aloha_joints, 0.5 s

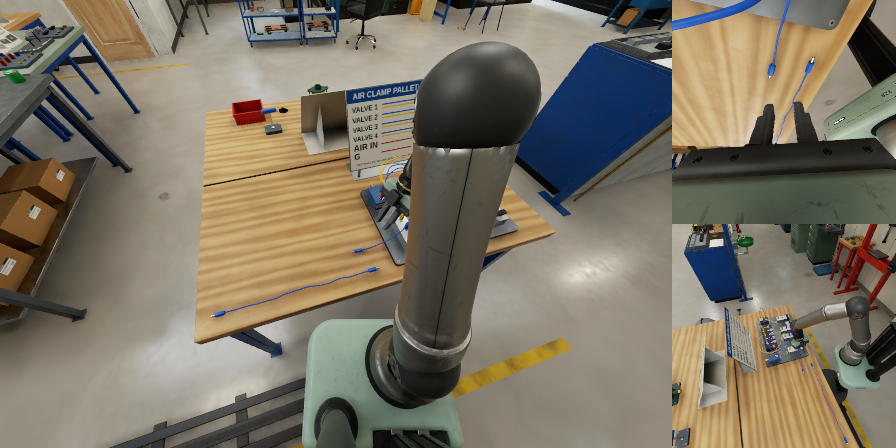R joints -16 22 -32 120 31 67 23, 398 7 165, -26 38 -89, -84 -54 1, 24. Torso joints 594. Base. Head 0 55. Camera 4 150 715, 58 0 -82, 0 -100 0
[-0.286, 0.378, -0.550, 2.099, 0.547, 1.171, 0.394, 0.21, 0.594, 0.000, 0.000, 0.000, 0.001, 0.958]

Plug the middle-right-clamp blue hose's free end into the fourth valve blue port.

[-0.175, 0.591, -0.433, 2.221, 0.986, 1.107, 0.257, 0.21, 0.593, 0.000, 0.000, 0.000, 0.002, 0.958]
